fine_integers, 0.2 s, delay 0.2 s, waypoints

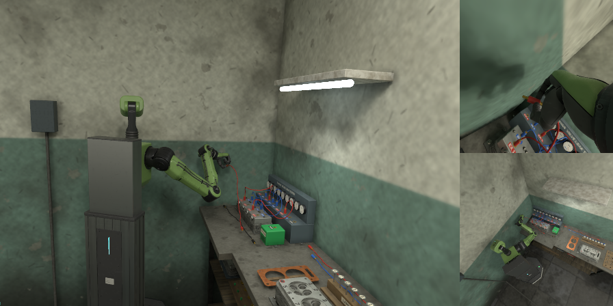R 531 -422 1095, 29 -41 -86, 74 -47 48, 0, tips 18 38 106, 19 61 108, 7 46 62, -11 44 55. Base. Camera -1380 -804 1513, 97 19 -16, 20 -98 5
53087,-42204,109520,23209,12043,961,2,1789,3826,10613,1858,6101,10803,660,4556,6201,-1094,4375,5463,0,0,0

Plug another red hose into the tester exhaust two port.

53911,-43956,110799,23293,12066,1076,0,1888,4957,9907,2043,4907,10177,662,4571,6061,-1096,4371,5471,0,0,0
